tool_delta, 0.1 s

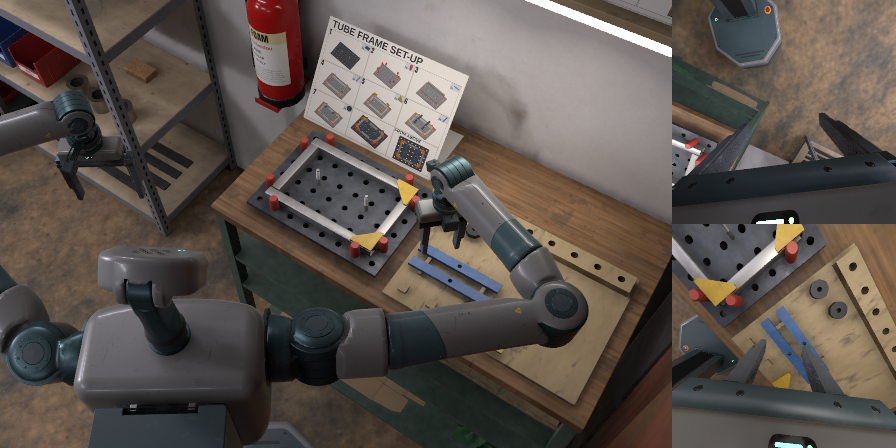R 212 1383 884, 0 100 1, 98 -1 17, 66. L -541 1272 966, 0 100 0, -100 0 -2, 128. Base. Camera 1510, -2 82 56, 100 2 0

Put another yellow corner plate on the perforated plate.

R419506505501499500500 L500500500500500500500
